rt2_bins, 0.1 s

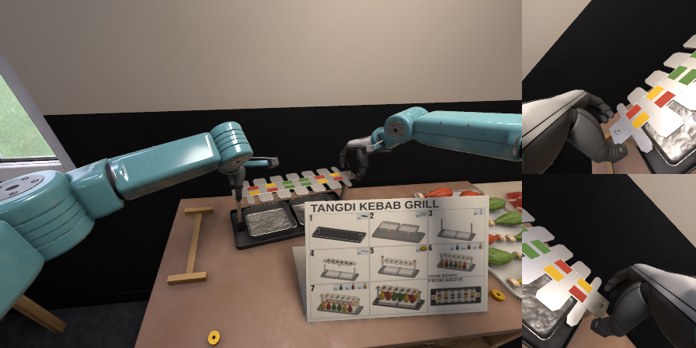R 662 -349 178, 1 0 -100, 99 15 1, 52, tips 15 13 124, 24 81 125, 6 80 125. L 608 15 179, 0 0 -100, -99 -15 0, 52, tips 15 -13 124, 24 -80 125, 7 -80 126. Base. Head -6 36. Camera 154 -9 561, 80 -8 -59, -10 -99 0

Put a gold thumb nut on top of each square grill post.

0 128 128 137 128 128 128 115 128 128 128 128 128 128 128 128 128 128 128 137 128 128 128 115 128 128 128 128 128 128 128 128 128 128 128 128 128 128
